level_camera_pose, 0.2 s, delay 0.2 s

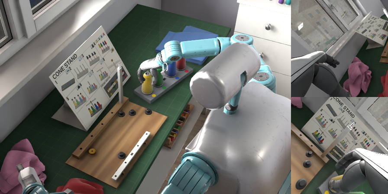R 15 1156 1323, -1 100 0, -89 -1 45, 36, tips 16 22 125, 24 73 126, 6 73 125. L -348 1038 690, -19 93 31, 53 36 -77, 96, tips 15 12 123, 21 -106 124, 4 -106 125. Base. Camera 2034, 0 69 73, 100 0 0
R504789581499600500411499545036t500500500i500500500m500500500 L413759423481593531553536423096t500500500i500500500m500500500 B500500500

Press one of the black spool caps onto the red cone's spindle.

R505808568499600500407499537026t500505500i500495500m500494500
